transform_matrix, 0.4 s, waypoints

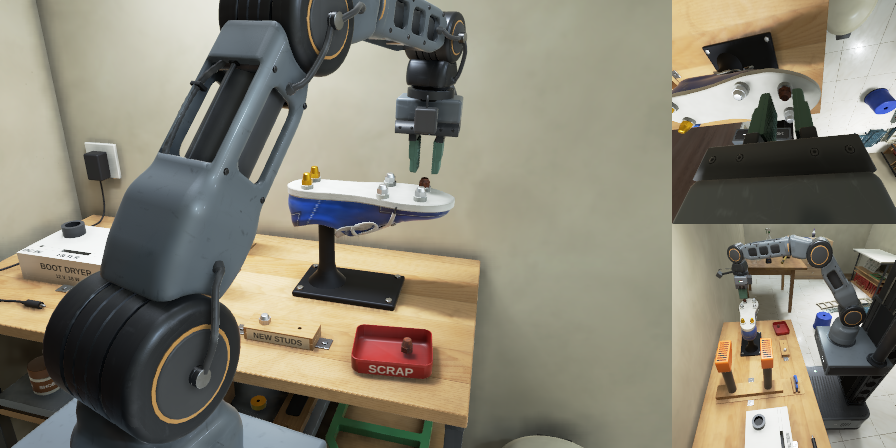R 587 -97 975, -1 1 -100, 12 -99 -1, 23. Base. Camera -197 -277 1203, 85 36 -39, 39 -92 -1
matrix: 0.993 0.121 -0.007 0.587 0.121 -0.993 0.009 -0.097 -0.006 -0.009 -1.000 0.975; gripper: 0.023
base: 0.000 0.000 0.000

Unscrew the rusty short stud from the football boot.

matrix: 0.994 0.112 -0.007 0.585 0.112 -0.994 0.009 -0.097 -0.006 -0.009 -1.000 0.950
